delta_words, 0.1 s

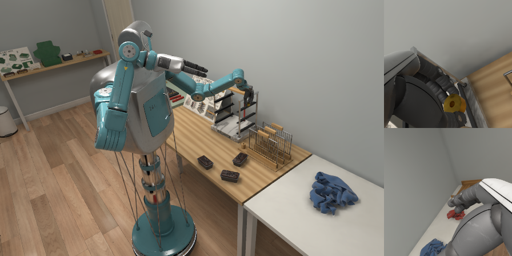R -24 322 923, 63 49 60, 69 -1 -72, 96, tips 15 -12 123, 21 106 124, 4 106 125. L 289 772 1503, -4 100 -8, -63 -8 -77, 21, tips 15 -27 124, 23 -63 126, 6 -62 125. Base. Camera 1871, -4 52 85, 100 8 0

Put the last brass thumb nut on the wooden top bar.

R right 0 L right 14 up 34 away 40 tipaway 1 ccw 14 tipright 1 close 15t502482495i499510497m500507497
